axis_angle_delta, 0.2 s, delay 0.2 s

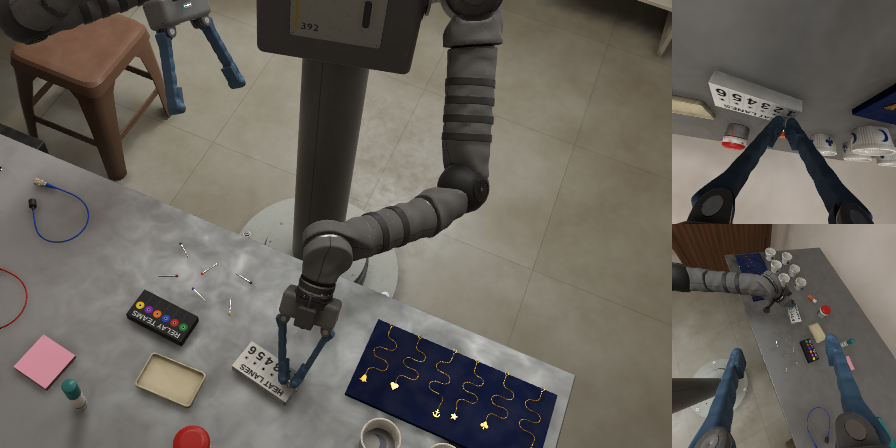R 391 -176 392, 54 42 -73, 81 -50 31, 124. L 709 29 43, 66 -11 -75, 16 99 -1, 4. Camera 1210 86 1320, -55 -2 -84, -15 99 8

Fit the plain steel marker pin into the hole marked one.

right position: 0.0 0.0 0.0
left position: 0.0 0.0 -0.2; rotation: 0.07 1.00 0.00 0.4; gripper: 2.8
